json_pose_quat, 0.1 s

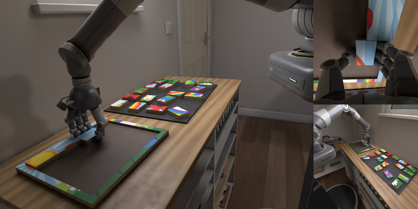R 761 -33 35, 5 -3 -100, 89 -45 6, 52, tips 0 -39 176, 30 36 179, 0 36 179, -30 37 178. Base. Camera 448 625 385, 10 -93 -36, -99 -7 -8
{"arm": {"position": [0.761, -0.033, 0.035], "rotation": [0.024, 0.850, 0.526, 0.014], "gripper": 0.052, "thumb": [0.000, -0.039, 0.176], "index": [0.030, 0.036, 0.179], "middle": [0.000, 0.036, 0.179], "ring": [-0.030, 0.037, 0.178]}, "base": [0.000, 0.000, 0.000]}

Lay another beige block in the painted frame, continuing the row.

{"arm": {"position": [0.761, -0.032, 0.040], "rotation": [0.038, 0.850, 0.526, 0.022], "gripper": 0.059, "thumb": [0.000, -0.042, 0.176], "index": [0.030, 0.041, 0.179], "middle": [0.000, 0.041, 0.178], "ring": [-0.030, 0.041, 0.178]}}
